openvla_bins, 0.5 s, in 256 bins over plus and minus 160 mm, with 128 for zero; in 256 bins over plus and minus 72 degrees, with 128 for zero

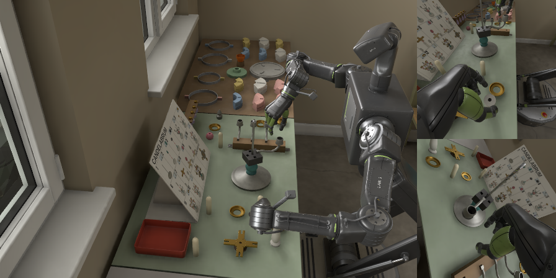R 273 -36 1695, -1 81 58, -81 33 -48, 24, tips 15 20 125, 15 73 126, 6 45 71, -10 40 63, -22 39 56. L 219 260 1361, 52 56 65, 38 53 -76, 30, tips 15 -16 124, 15 -77 125, 6 -43 74, -10 -41 66, -21 -39 59. Base. Camera 1106, -2 -82 -57

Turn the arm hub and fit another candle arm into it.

125 95 218 128 86 104 61 128 128 128 128 128 128 128 128 129 128 128 130 128 128 130 128 128 128 128 128 128 78 128 128 128 128 128 128 128 128 128 128 128 128 128 128 128 128 128 128
